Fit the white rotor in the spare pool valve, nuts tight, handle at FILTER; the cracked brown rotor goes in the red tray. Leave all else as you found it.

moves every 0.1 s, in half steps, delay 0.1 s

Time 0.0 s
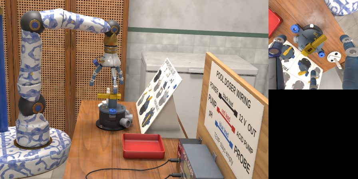C518 R479622640501600499464501593142t500418647i571541647m429541647e404553608

hold
R507500501500520500500t500506500i495497500m505497500
R521498503502550501500t500512500i490494500m510494500
R531498503502568501500i490494500m510494500
R531502503500574500500t500509499i491495499m509495499
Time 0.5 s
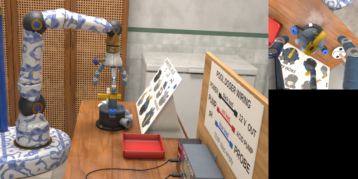C518 R482621641500600500488500599131t500427647i564537647m436537647e406553610

R527508502500572500500t500506500i491495500m509495500
R521514503500570500500t500506500i490495500m510495500
R514514502500552500500t500506500i490494500m510494500
R506506500500524500500t500507500i490494500m510494500
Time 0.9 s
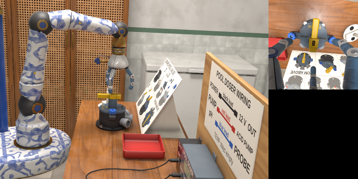C518 R488624641500600500540500592109t500435647i553531647m447531647e411554613

R501500498t500507500i490494500m510494500
Rt500508500i490494500m510494500
R500500500t500508500i490494500m510494500
Rt500509500i490494500m510494500
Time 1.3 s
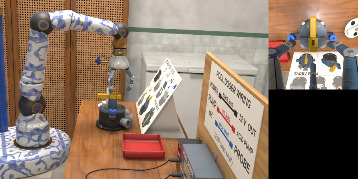C518 R488624641500600500545500589085t500444647i541524647m459524647e412554614

Rt500509500i489494500m511494500
R500500500t500509500i495497500m505497500
R500524500t500512500i495497500m505497500
R500554500t500505500i496498500m504498500
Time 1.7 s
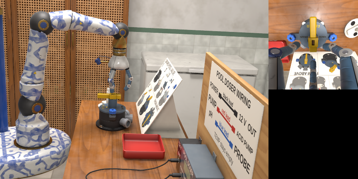C518 R488625641500600500545500589063t500455647i532518647m468518647e412554614

R501548498t500505500i495497500m505497500
R500520500t500505500i495497500m505497500
R500504500i495497500m505497500
R500500500t500505500i495497500m505497500
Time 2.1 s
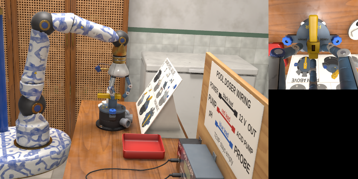C518 R488633641500600500545500589050t500463647i526515647m474515647e413554615

Rt500505500i495497500m505497500
Rt500505500i495497500m505497500
Rt500505500i495497500m505497500
Rt500505500i499499500m505497500
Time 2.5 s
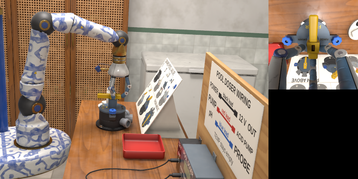C518 R488633641500600500545500589038t500469647i522513647m479512647e413554615

Rt500505500i500500499m500500499
Rt500505500
Rt500505500
Rt500502499i497498499m504498499
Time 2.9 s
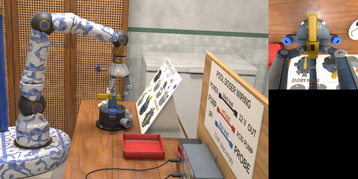C518 R488633641500600500545500589034t500474647i521513647m479512647e413554615

Rt500503498i492495497m508496498
Rt500503498
Rt500504498i492495497m508496497
hold
hold
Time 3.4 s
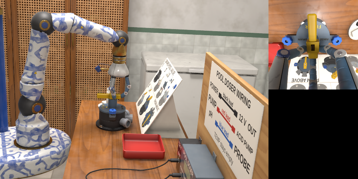C518 R488633641500600500545500589031t500475646i520512646m481511646e413554615

R500482500
R498464499
R498456499
R496458502500504500500
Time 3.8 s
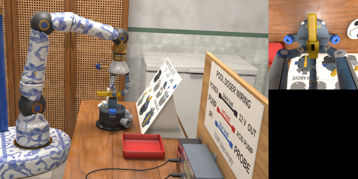C518 R488629641500600500545500589031t500475646i520512646m481510646e412554614

R477466517500520500500t500506498i493494497m505498498
R454478535500540500500t500507498i492493496
R437496549499554502500i492492496m505499499
R429514555499562502500t500507498
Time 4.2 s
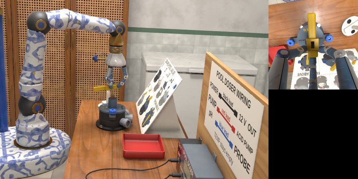C518 R483622645501600500558499581028t500475646i519512646m485509645e408553612

R426528555500564503500i492491496
R426538555502564501500m504498498
R432548552500564500500
R436558548500566500500
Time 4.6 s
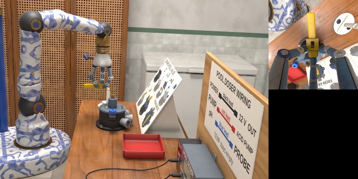C518 R467627657501600500589500545027t500475646i520511646m485509645e402553609

R446568541502566501500
R454578535502566501500
R471588522502564501500t500508497i492490495m503499499
R485592511502562501500
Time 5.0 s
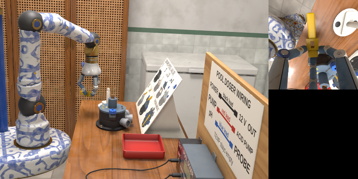C518 R455642666501600499600499497027t500475646i520511646m485509645e402553610

R496586505502558501500
R500574500502548501500
R501554498501526498500t501507497m502499499
R501536498501508498500t500505498i494493497m501499499
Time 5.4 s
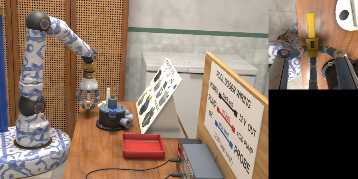C518 R453661668500600499590500457027t500475646i520511646m485509645e408553617

R500518500t500502499i498498499m500500499
Rt500499500i501500500m499500500
Rt500499500i502501500m499501500
Rt500498500m498501500
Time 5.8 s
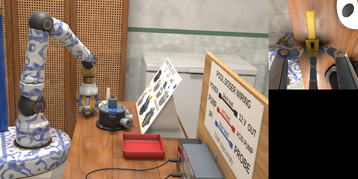C518 R453665668500600500588500453029t500474646i520512646m485509645e410554619

Rt500497500i502501500m497502500
Rt500494500i506503500m493504501
Rt500494500i506503500m490505501
Rt500497500i505503500m491505501
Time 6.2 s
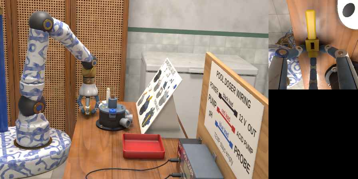C518 R453666668500600500588500453035t500470646i523513646m482511645e410554619

Rm494503501
Rt500501500m497502501
hold
hold
R500472500
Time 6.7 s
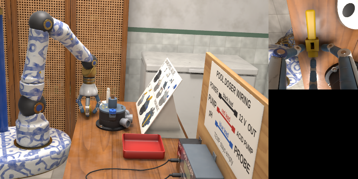C518 R453666668500600500588500453048t500468646i528516646m473516646e410554619

R500442500500504500500t500502500i498499500m502499500
R498424499500520500500i497498499m503498499
R501416498499538502500t500509497i487493495m513492495
R511410496499548502500t500500501i499500500m501499500
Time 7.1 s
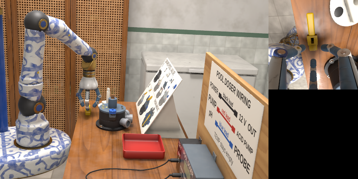C518 R453655668501600500585500448045t500469646i527515646m474515646e405553614

R526412494500552500500t500508498i491495497m509495497
R550430488499554502500t500498502i505503503m494504503
R572452483499554502500
R588474478499554502500
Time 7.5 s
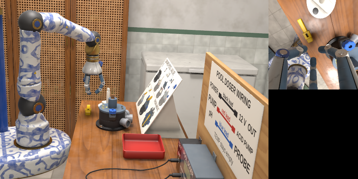C518 R459637666500600501560500420030t500475645i519511644m481511644e403553611

R590492477498552499500
R586510479498550499500t500499500
R571526482498544499500
R542542488498526499500
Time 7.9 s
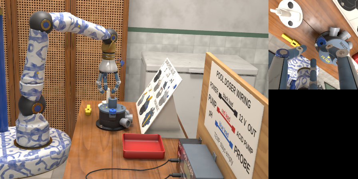C518 R478634662499600500524500403041t500472647i525514647m475515647e412554617

R514552496t500503500i497498500m503498500
R500536500t500505500i495497500m505497500
Rt500505500
Rt500505500i495497500m505497500
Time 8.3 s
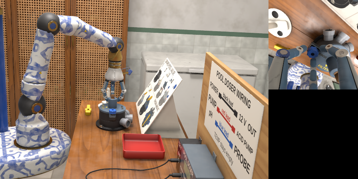C518 R483643660499600500513500401037t500474647i523513647m477514647e417555620

R500500500t500505500i495497500m505497500
Rt500501500i495497500m505497500
Ri495497500m501499500
Rt500506498i494496497m507496497
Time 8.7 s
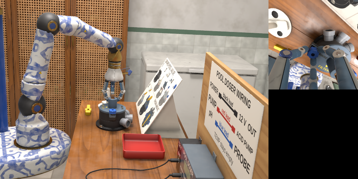C518 R483643660500600500513500401028t500477647i518510647m481511648e417555620

Rt500516493i484491490m518490490
Rt500523489i475486483m527485483
Rt500519492i480489488m522487487
Rt500517492
Rt500517492
Ri480488488
hold
R501498498501492498500
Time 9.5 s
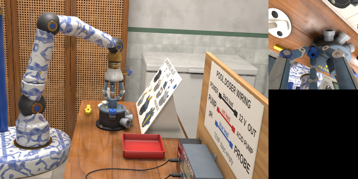C518 R483644660500600500513500401024t500479646i516509646m482510647e417555620

R500498500501456498500
R500498500500416500500t500518491i479487487m523488486
R500498500500396500500t500521490i477485485m526487484
R500498500500394500500t500523488i475484482m529486481
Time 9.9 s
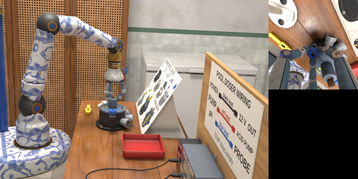C518 R483644661500600500554500416024t500479646i516510646m482509647e417555620

R500498500500394500500t500524488i473483481m530485481
R501498498500394500500
R498498499502392501500
R498498499502392501500
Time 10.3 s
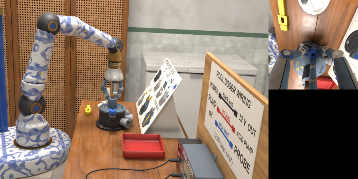C518 R483644661500600500598500480024t500479646i516510646m482509646e417555619

R501498498501392498500
R501498498501392498500
R501498498500392500500
R501498498500394500500
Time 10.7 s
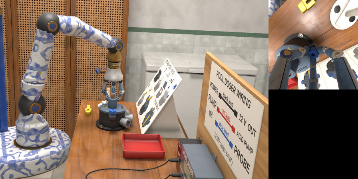C518 R483644661500600500581500558024t500480646i516510646m483509646e417555619

R501498498500394500500
R501498498500394500500
R501498498500394500500i473482480m529485481
R501498498501394498500
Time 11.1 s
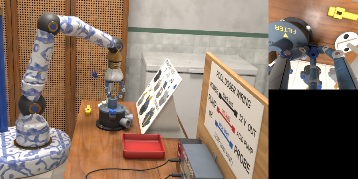C518 R483644661500600500514500599024t500480646i516510646m483510646e418555619

R501498498501392498500
R501498498500392500500
R501498498500392500500
R501498498500394500500
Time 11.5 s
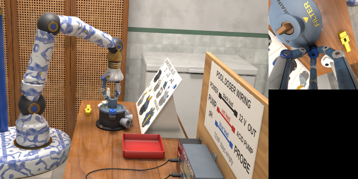C518 R483644661500600500438500579024t500480646i517510647m483510646e418555618

R501498498500392500500
R501498498501392498500t500517492i479485486m523488487
R501498498501394498500t500506498i492495497m508496497
R501498498500400500500t500499500i501500500m499500500
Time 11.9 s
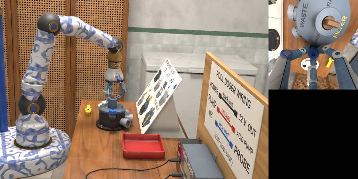C518 R483643661500600500400500509024t500480646i517511647m483510647e418555618

R500500500500438500500t500499500i501500500m499501500
R500500500t500498499i502500499m500501499
R500500500500496500500t500498499i502500499m500501499
R500500500500500500500t500495500i506502500m497503500
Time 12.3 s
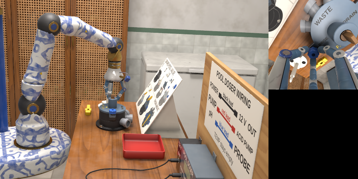C518 R483643661500600500404500472029t500478646i518512647m480511647e418555617

Rm496503499
R498500499500506500500
R500500500500540500500i501500500m498501500
R500498500500582500500
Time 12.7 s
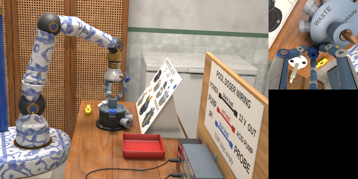C518 R483643660500600500403500477038t500473646i523514647m476514646e418555617

R500498500500604500500m500499501
R500500500500608500500m501499500
R500500500499608502500
R500500500499608502500
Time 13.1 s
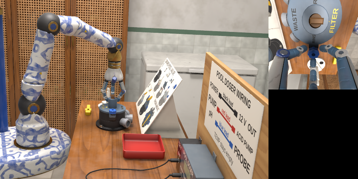C518 R483643661500600500414500551038t500473647i523514647m476514647e418555618

R500500500500608500500
R500500500500606500500
R500500500499606502500
R500500500499606502500
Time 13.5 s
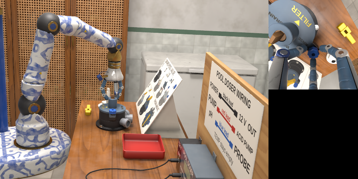C518 R483643661500600500478500598038t500473647i523514647m476513647e418555618

R500498500500608500500
R501498498500608500500
R500500500500608500500
R500500500500606500500
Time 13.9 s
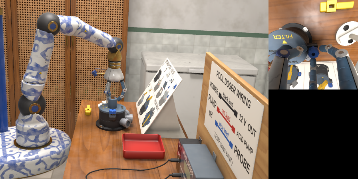C518 R483643660500600500556500583038t500473647i523513647m476513647e417555618

R500500500500608500500
R500500500499608502500
R500500500499608502500
R500500500500608500500
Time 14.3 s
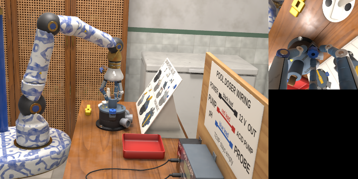C518 R483643660500600500599500516038t500473647i523513647m476513647e417555619

R500500500500608500500
R500498500500608500500
R500498500500606500500
R498500499500608500500
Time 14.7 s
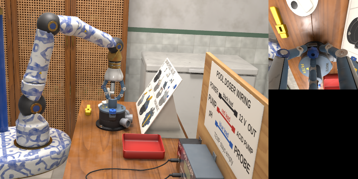C518 R483643661500600500579500439038t500473647i523513647m476513647e417555619

R500500500500608500500
R500500500500606500500
R500500500499608502500
R500500500499608502500t500502500i498499500m502499500
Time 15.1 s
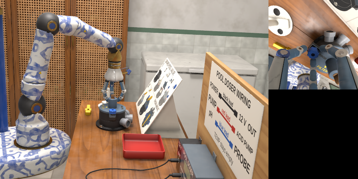C518 R483643661500600501509501400038t500473647i523513647m476513647e417555620

R500500500498606499500t500505500i495497500m504498500
R500498500498602499500m504498500
R500498500500568500500t500505500i495497500m504498500
Rt500505500i495497500m504497500
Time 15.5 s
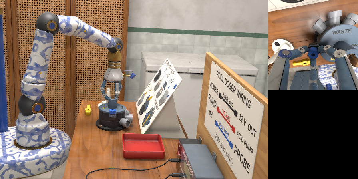C518 R483643661500600500438500422030t500477647i519511647m480512647e416555620

Rt500499500i495497500m504497500
Rt500504498i494497497m505497497
R500500500500494500500t500509495i488494493m511494494
R500500500500460500500t500515494i483491490m516491491
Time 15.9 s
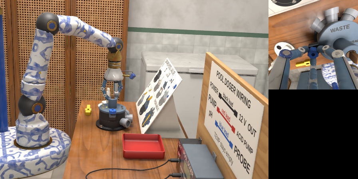C518 R483643660500600500435500424027t500478647i518510647m481511647e416555620

R498500499500418500500
R498498499500396500500t500513495
R498498499500392500500
R498498499500392500500m516492492
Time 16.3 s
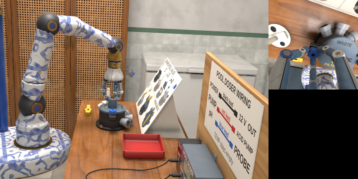C518 R483643661500600500490500400025t500479646i517510646m482510646e417555620

R498498499500392500500
R498498499500392500500
R500498497500392500500
R500498497500392500500
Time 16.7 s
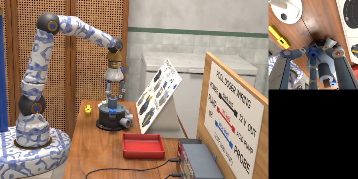C518 R483643661500600500566500425025t500480646i517510646m482510646e417555620

R500498497500392500500
R500498497502394501500
R500498497502392501500
R501498498501394498500
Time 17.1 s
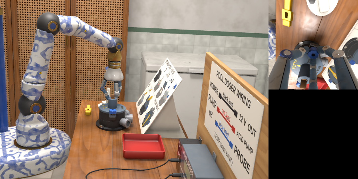C518 R482643661500600500600500497025t500480646i517510646m482510646e417555619

R501498498501394498500
R501500498500392500500
R501500498500392500500
R501498498500394500500
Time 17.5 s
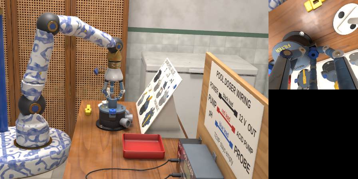C518 R482643661500600500571500571025t500480646i517510646m482510646e417555619

R501498498500394500500
R501498498501392498500
R501498498501392498500
R502500501500392500500
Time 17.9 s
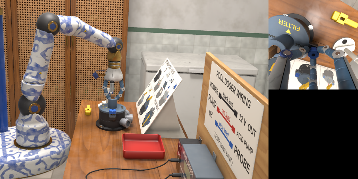C518 R482643660500600500498500600025t500480646i517510646m482511646e417555618

R502500501500392500500
R500498500500392500500
R500498500500392500500
R500500500500392500500
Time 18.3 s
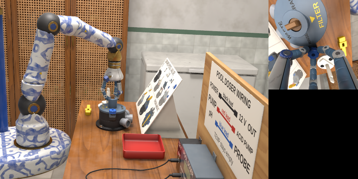C518 R483643660500600500426500567025t500480646i517510646m482511646e418555618

R500500500501392498500t500510496i487492493m513493494
R500498500502392501500t500504499i495497498m505497498
R500498500500398500500t500499500i501500500m499500500
R500500500500432500500t500499500i501501500m499501500
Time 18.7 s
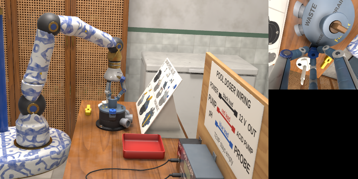C518 R483643660500600500400500492026t500479647i517510647m481511646e418555617

Rt500498500i502501500m499501500
Rt500498500i502501500m499502500
R499500502500500500500t500496500i505502500m497503500
Rt500496500
